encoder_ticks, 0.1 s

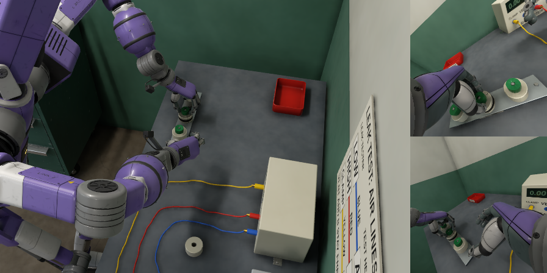R joints 127 21 -129 108 164 17 -1, 467 124 935, -24 73 -64, 95 31 0, 57, tips 15 11 124, 24 83 126, 6 83 125, -10 40 67. L joints -24 116 12 121 -153 34 -86, 457 322 859, 0 0 -100, -100 -2 0, 26, tips 15 -25 124, 23 -66 126, 6 -66 126, -10 -41 66. Torso joints 424. Base. Camera 590 -684 1937, -4 64 -77, 100 7 0
3489,2291,575,3274,3914,2245,2036,57,15,11,124,24,83,126,6,83,125,-10,40,67,1776,3364,2186,3427,307,2432,1069,26,15,-25,124,23,-66,126,6,-66,126,-10,-41,66,424,0,0,2048

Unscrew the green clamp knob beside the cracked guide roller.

3490,2291,575,3275,3914,2245,2036,58,15,10,124,24,83,126,6,84,125,-10,40,67,1768,3363,2197,3432,309,2454,1085,22,15,-24,124,23,-62,126,6,-63,126,-10,-41,66,424,0,0,2048
